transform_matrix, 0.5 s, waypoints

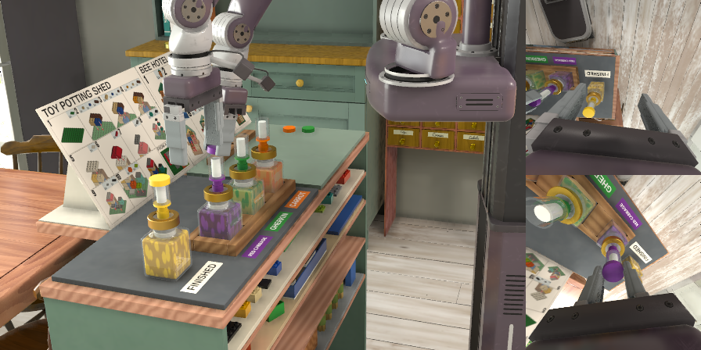R 436 162 1075, 16 15 -98, -68 73 0, 36. L 414 394 1154, 1 0 -100, 34 94 0, 94. Base. Camera 120 1490 1534, 16 -92 -36, -99 -15 -4
right matrix: -0.712 -0.683 0.163 0.436 -0.667 0.730 0.147 0.162 -0.219 -0.004 -0.976 1.075; gripper: 0.036
left matrix: -0.941 0.339 0.008 0.414 0.339 0.941 -0.001 0.394 -0.008 0.002 -1.000 1.154; gripper: 0.094
base: 0.000 0.000 0.000

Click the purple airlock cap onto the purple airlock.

right matrix: -0.729 -0.684 0.036 0.442 -0.683 0.730 0.033 0.168 -0.049 0.000 -0.999 1.069; gripper: 0.024
